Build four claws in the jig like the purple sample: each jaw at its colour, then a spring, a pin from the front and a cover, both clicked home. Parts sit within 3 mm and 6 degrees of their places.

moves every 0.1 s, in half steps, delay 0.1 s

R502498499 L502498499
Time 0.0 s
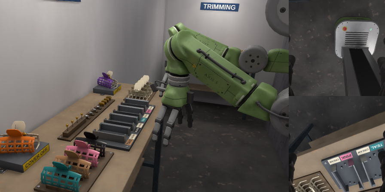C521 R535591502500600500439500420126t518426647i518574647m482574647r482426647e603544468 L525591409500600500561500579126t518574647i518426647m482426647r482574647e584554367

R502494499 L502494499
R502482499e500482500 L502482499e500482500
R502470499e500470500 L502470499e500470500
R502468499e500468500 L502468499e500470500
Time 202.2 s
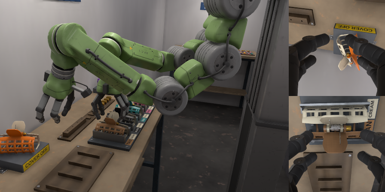C521 R472596446500600499597500474065t518460647i518541647m482540647r482460647e537550485 L434583415471592525474517405020t519518647i518482647m482460647r482541647e519562410

R479482578
R474492596
R472498605
R470498605
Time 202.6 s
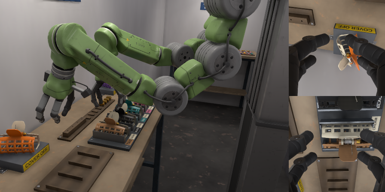C521 R467591461500600499596500474065t518460647i518541647m482540647r482460647e536548492 L434583415471592525474517405020t519518647i518482647m482460647r482541647e519562410

R472500603
R472500603
R474498604e486486539 Le498502501
R472498605
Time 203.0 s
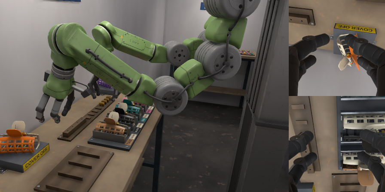C521 R461592483500600499597500474065t518460647i518541647m482540647r482460647e534547501 L434583415471592525474517405020t519518647i518482647m482460647r482541647e519562410

R472500603502500501500e487494522 Le500492500
R472500603
R474508596
R479526584
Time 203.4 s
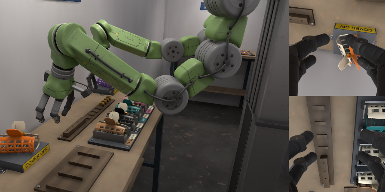C521 R454592506500600500597500474065t518460647i518541647m482540647r482460647e530545509 L434583415471592525474517405020t519518647i518482647m482460647r482541647e519562410

R484542562
R492554539
R497554521
R500548508
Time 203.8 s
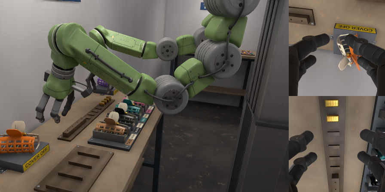C521 R450600520500600500597499474065t518460647i518541647m482540647r482460647e527546515 L434583415471592525474517405020t519518647i518482647m482460647r482541647e519562410

R501534504
R504516501
hold
hold
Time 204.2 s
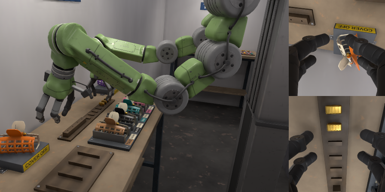C521 R450608521500600500596500474065t518460647i518541647m482540647r482460647e527549515 L434583415471592525474517405020t519518647i518482647m482460647r482541647e519562410

hold
hold
R498510501t500503500i500497500m500497500r500503500
R496522501500502500500t500508500i500492500m500492500r500508500
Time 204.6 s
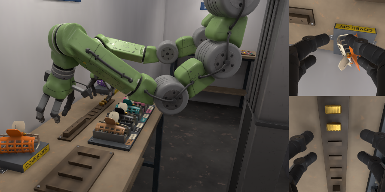C521 R450608521500600500597500474065t518460647i518541647m482540647r482460647e527549515 L434583415471592525474517405020t519518647i518482647m482460647r482541647e519562410

R495526503t500512500i500488500m500488500r500512500
R497524503500502500500t500504500i500496500m500497500r500503500
R498522501t500510498i500486497m500486497r500514497
R500518500t500503500i500497500m500498500r500503500
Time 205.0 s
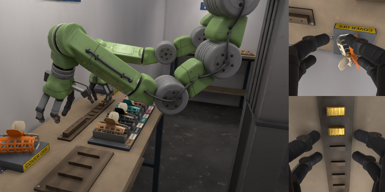C521 R448614521500600500596500472047t518469647i518532647m482532647r482468647e526549515 L434583415471592525474517405020t519518647i518482647m482460647r482541647e519562410

R502516501t500507498i500491498m500491498r500509498
R502514501t500518495i500475492m500476492r500524492
Rt500499501i500501501m500501501r500499501
R502502501t500494502
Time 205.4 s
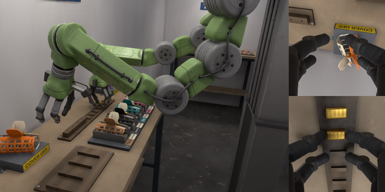C521 R448618521500600500596500472022t518480644i518518644m482514642r482486642e525550515 L434583415471592525474517405020t519518647i518482647m482460647r482541647e519562410

Rt500492502i500510502
Rt500497501i500505501m500506501
Rt500507500i500494500m500504500r500495500
Ri500492500
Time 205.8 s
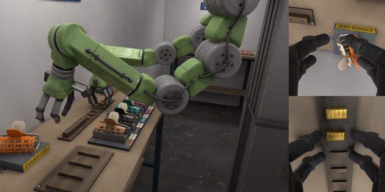C521 R448618521500600500596500472039t518473647i518528647m482527647r482474647e525550516 L434583415471592525474517405020t519518647i518482647m482460647r482541647e519562410

hold
Rr500499500
Ri500498500
Rt500502500i500497500
Rt500503500i500495499
Rt500504500i500495499
Rt500504499i500494498
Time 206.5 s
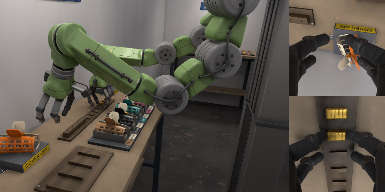C521 R448618521500600500596500472024t518480647i518520647m482529647r482471647e525550515 L434583415471592525474517405020t519518647i518482647m482460647r482541647e519562410

Rt500504498
hold
hold
hold
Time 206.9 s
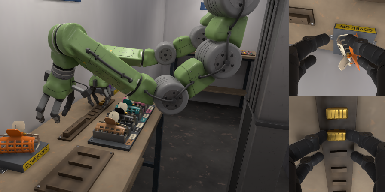C521 R448618521500600500596500472023t518480647i518520647m482529647r482471647e525550515 L434583415471592525474517405020t519518647i518482647m482460647r482541647e519562410

R502474499
R504448499
R505424497
R510412489
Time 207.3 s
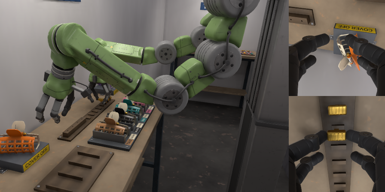C521 R448611521500600500596500472023t518480647i518520647m482529647r482471647e526549515 L434583415471592525474517405020t519518647i518482647m482460647r482541647e519562410

R512410468
R520422445
R529450422
R533474406
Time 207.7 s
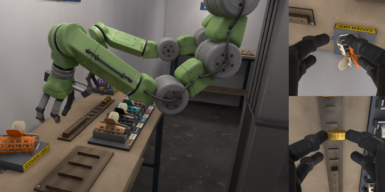C521 R451593512499600500596501472023t518480647i518520647m482529647r482471647e527545513 L434583415471592525474517405020t519518647i518482647m482460647r482541647e519562410

R537490399
R537496399
R536498401
R535500399498498499500
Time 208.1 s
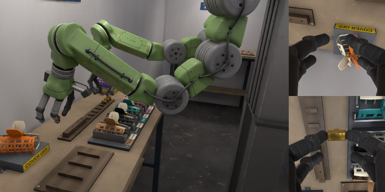C521 R458591491500600501596500472023t518480647i518520647m482529647r482471647e532546504 L434583415471592525474517405020t519518647i518482647m482460647r482541647e519562410

R536500401
R536500401
R536498401
R536498401
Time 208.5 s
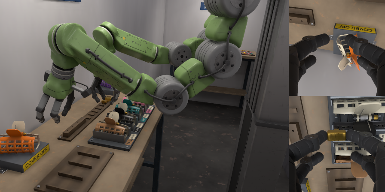C521 R465592469500600500596500473023t518480647i518520647m482529647r482471647e535548496 L434583415471592525474517405020t519518647i518482647m482460647r482541647e519562410

R535498406500498500500
R533500413
R523514438
R514524467498500501500
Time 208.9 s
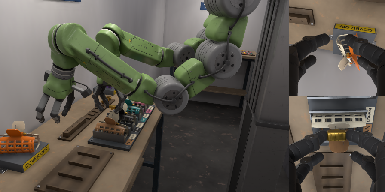C521 R472592449500600501597500474023t518480647i518520647m482529647r482471647e537547487 L434583414471592525474517405020t519518647i518482647m482460647r482541647e519562410

R508518490
hold
hold
hold
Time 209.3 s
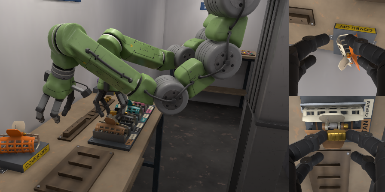C521 R473595446500600500597500474023t518480647i518520647m482529647r482471647e537549485 L434583415471592525474517405020t519518647i518482647m482460647r482541647e519562410

R497510503500506500500
R493520504500512500500
R493522504498514501500
R495518505499510502500
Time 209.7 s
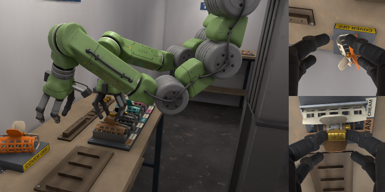C521 R471598446500600500595500469023t518480647i518520647m482529647r482471647e537550485 L434583415471592525474517405020t519518647i518482647m482460647r482541647e519562410

R497514505
R501512502500502500500
R502512501
R502512501
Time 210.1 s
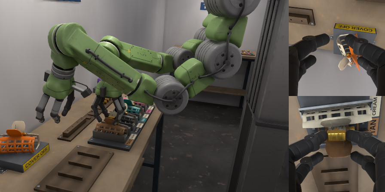C521 R470602447500600500594500465023t518480647i518520647m482529647r482471647e536551485 L434583415471592525474517405020t519518647i518482647m482460647r482541647e519562410

hold
hold
Rt500500501i500499500
hold
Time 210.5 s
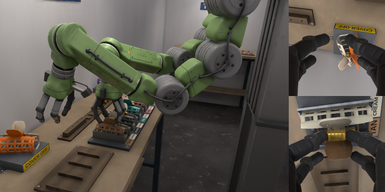C521 R470603447500600500594500465023t518480647i518520647m482529647r482471647e536552485 L434583415471592525474517405020t519518647i518482647m482460647r482541647e519562410

Rt500493500i500506500
Rt500488498i500510500
Rt500488498i500512500
Rt500497499i500506500
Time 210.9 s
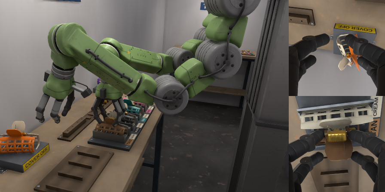C521 R470603447500600500594500465039t518471646i518526647m482529647r482471647e536552485 L434583415471592525474517405020t519518647i518482647m482460647r482541647e519562410

Rt500504501i500499500
R504498501i500496500
hold
hold
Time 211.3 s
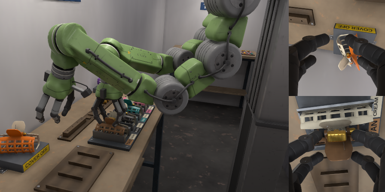C521 R470603447500600500594500465039t518473647i518528647m482529647r482471647e537552485 L434583415471592525474517405020t519518647i518482647m482460647r482541647e519562410

Rt500501500
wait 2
R502488501500494500500
R504478501500490500500
R504476499500488500500
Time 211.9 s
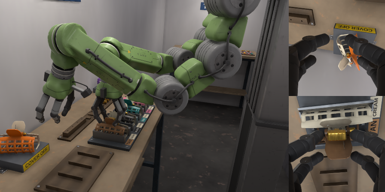C521 R470601447500600500595500468037t518474647i518526647m482529647r482471647e537552485 L434583415471592525474517405020t519518647i518482647m482460647r482541647e519562410

R504478499500488500500
R502484501
R502494501
hold
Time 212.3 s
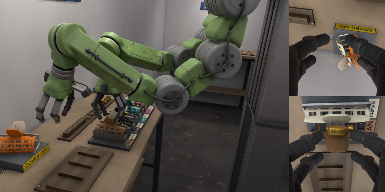C521 R471598447500600500596500474037t518474647i518526647m482529647r482471647e536550485 L434583415471592525474517405020t519518647i518482647m482460647r482541647e519562410

hold
R502506501
R502516501501498502500
R502520501
R502518501500498500500
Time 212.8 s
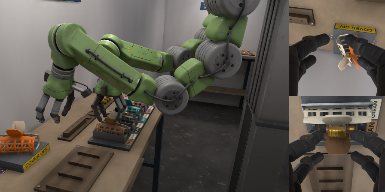C521 R471600446500600500597500474036t518474647i518526647m482529647r482471647e536551485 L434583415471592525474517405020t519518647i518482647m482460647r482541647e519562410

R502510501
hold
hold
Rt500507500i500493500
hold
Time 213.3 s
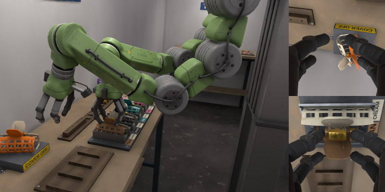C521 R471602446500600500597500475036t518474647i518526647m482529647r482471647e537552485 L434583415471592525474517405020t519518647i518482647m482460647r482541647e519562410

Rt500505500
hold
Ri500497500
Rt500502499i500495499
Ri500494499
Rt500503498i500494498
Ri500493498
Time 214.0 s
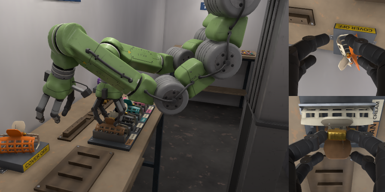C521 R471602446500600500597500475024t518480647i518520647m482529647r482471647e537552485 L434583415471592525474517405020t519518647i518482647m482460647r482541647e519562410

Rt500504499
hold
hold
Rt500491499i500508500
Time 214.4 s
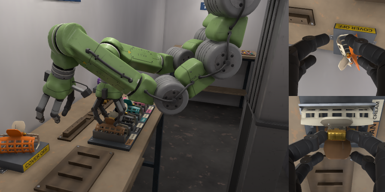C521 R471602446500600500597500475023t518480646i518520647m482529647r482471647e537552485 L434583415471592525474517405020t519518647i518482647m482460647r482541647e519562410

Rt500487499i500511500
Rt500485498i500511499
Rt500498500i500505500
Rt500505501i500499500
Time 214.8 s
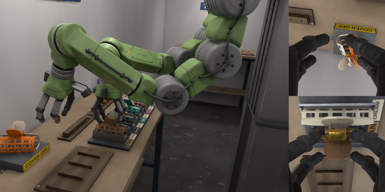C521 R471602446500600500597500475044t518468645i518528647m482529647r482471647e537552485 L434583415471592525474517405020t519518647i518482647m482460647r482541647e519562410

Ri500496500
Rt500504501
Ri500498500
hold
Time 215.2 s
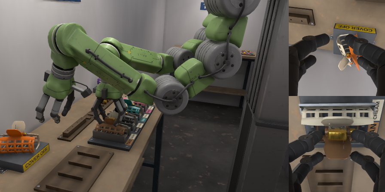C521 R471602446500600500597500475037t518474646i518527646m482529647r482471647e537552485 L434583415471592525474517405020t519518647i518482647m482460647r482541647e519562410

hold
R502490501
R504480501498502501500
R504476501
R504480501500502500500
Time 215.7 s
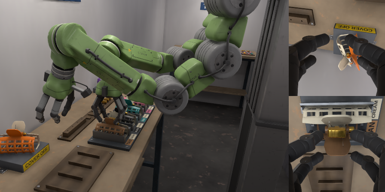C521 R471600446500600499597500474036t518474646i518526646m482529647r482471647e537551485 L434583415471592525474517405020t519518647i518482647m482460647r482541647e519562410

R502486501
hold
hold
hold
Rt500516500i500492502
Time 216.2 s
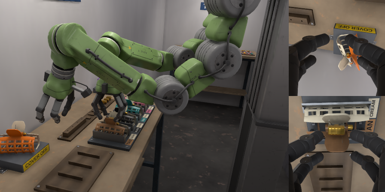C521 R471598446500600500596500474036t518474646i518526646m482529647r482471647e537550485 L434583415471592525474517405020t519518647i518482647m482460647r482541647e519562410

hold
Rt500515500i500491501
Ri500488499
Ri500489498
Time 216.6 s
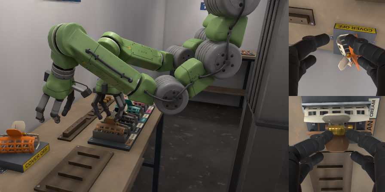C521 R471598446500600500596500474014t518489647i518519648m482529647r482471647e537550485 L434583415471592525474517405020t519518647i518482647m482460647r482541647e519562410

hold
hold
hold
Ri500499500
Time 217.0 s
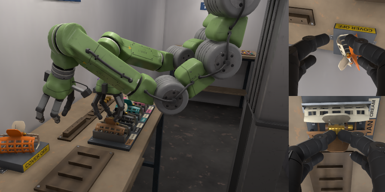C521 R471598446500600500596500474000t518492647i518508646m482529647r482471647e536550485 L434583415471592525474517405020t519518647i518482647m482460647r482541647e519562410

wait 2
R502504501
R502510501
R503512503
R501510504
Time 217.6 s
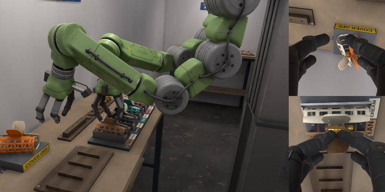C521 R471599446500600500596500474000t518492647i518508646m482529647r482471647e537551485 L434583415471592525474517405020t519518647i518482647m482460647r482541647e519562410

R503514503t500499500
R503518505502500499500t500498500
R503522505i500499501
R503526505t500497501i500499502
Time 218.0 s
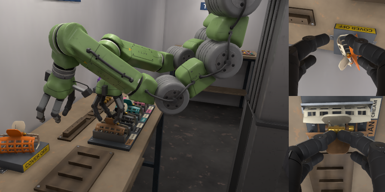C521 R471600446499600500596501473000t518492646i518508646m482529647r482471647e536551485 L434583415471592525474517405020t519518647i518482647m482460647r482541647e519562410

Rt500497502i500498502
Rt500497503i500497502
hold
hold
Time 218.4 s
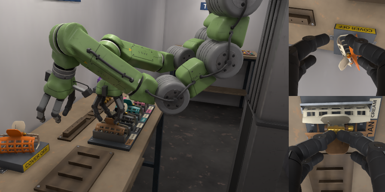C521 R471600446499600501596501473000t518492647i518507646m482529647r482471647e536550484 L434583415471592525474517405020t519518647i518482647m482460647r482541647e519562410

R502502508t500500499i500501500
R503480510t500500499i500500499
R498458517i500501500
R496448530t500490500i500510500m500505500r500495500
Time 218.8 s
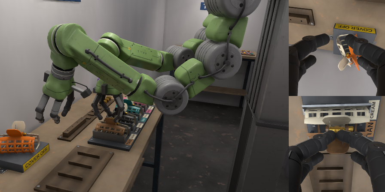C521 R470597447500600501596500474000t518492646i518507646m482529647r482471647e536550485 L433583414471592525474517405020t519518647i518482647m482460647r482541647e519562410

R491464560t500482500i500518500m500511500r500489500
R486486589t500483500i500518500
R480496605t500490500m500506500r500494500
R477500608m500501500r500500499
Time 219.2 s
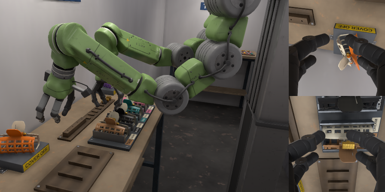C521 R468591461500600500596500474032t518475646i518523647m482538647r482461647e536548490 L434583415471592525474517405020t519518647i518482647m482460647r482541647e519562410

R475500606500500500500m500497500r500503500
R476500606m500496500r500504500
R476498606m500495500r500504500
R478500605m500495500r500505500
